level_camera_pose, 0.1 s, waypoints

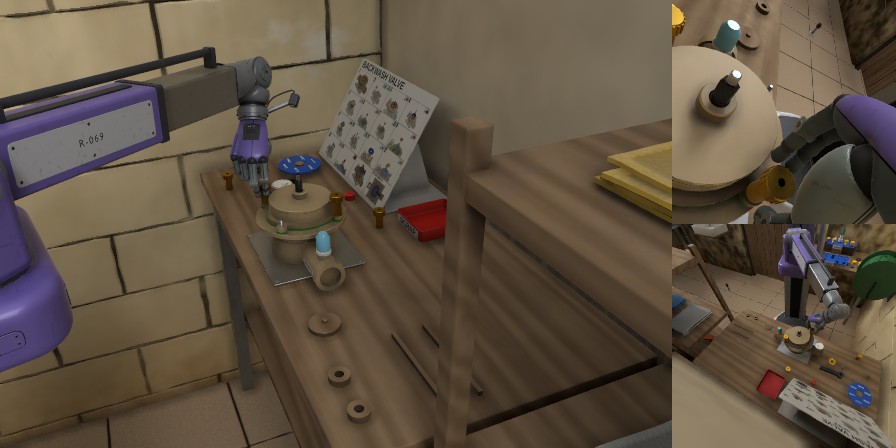R -177 549 1161, 0 100 9, -3 9 -100, 37, tips 15 21 122, 24 74 123, 6 73 123, -9 31 78, -18 32 69. Base. Camera 694, -2 49 87, 100 4 0
R456637540500600509497509400037t500500500i500500500m500500500r500500500l500500500 B500500500

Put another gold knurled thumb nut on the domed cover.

R456634540500600509497509400038i501501500l500500501
